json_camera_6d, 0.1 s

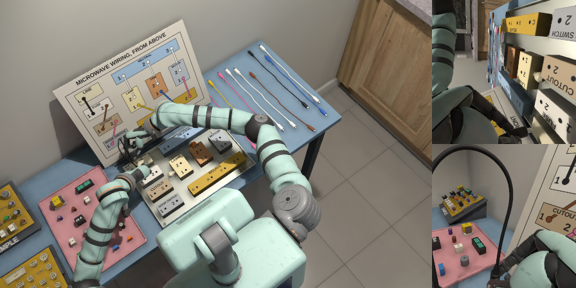R -280 39 1341, -21 90 38, -94 -29 17, 1, tips 14 30 104, 13 49 106, 5 38 54. L -247 84 1311, -27 -12 95, -83 53 -17, 2, tips 14 -29 104, 13 -48 105, 6 -38 53. Base. Camera 1289, -6 -47 -88
{"right": {"position": [-0.280, 0.039, 1.341], "rotation": [-0.262, 0.320, -0.910, -0.942, -0.291, 0.169], "gripper": 0.001, "thumb": [0.014, 0.030, 0.104], "index": [0.013, 0.049, 0.106], "middle": [0.005, 0.038, 0.054]}, "left": {"position": [-0.247, 0.084, 1.311], "rotation": [0.484, 0.840, 0.244, -0.831, 0.529, -0.170], "gripper": 0.002, "thumb": [0.014, -0.029, 0.104], "index": [0.013, -0.048, 0.105], "middle": [0.006, -0.038, 0.053]}, "base": [0.000, 0.000, 0.000]}

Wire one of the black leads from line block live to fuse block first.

{"right": {"position": [-0.276, 0.052, 1.365], "rotation": [-0.250, 0.327, -0.911, -0.942, -0.299, 0.151], "gripper": 0.000, "thumb": [0.014, 0.037, 0.102], "index": [0.014, 0.041, 0.104], "middle": [0.005, 0.038, 0.054]}, "left": {"position": [-0.243, 0.094, 1.335], "rotation": [0.467, 0.846, 0.256, -0.834, 0.518, -0.191], "gripper": 0.000, "thumb": [0.015, -0.040, 0.100], "index": [0.016, -0.038, 0.102], "middle": [0.006, -0.038, 0.053]}, "base": [0.000, 0.000, 0.000]}
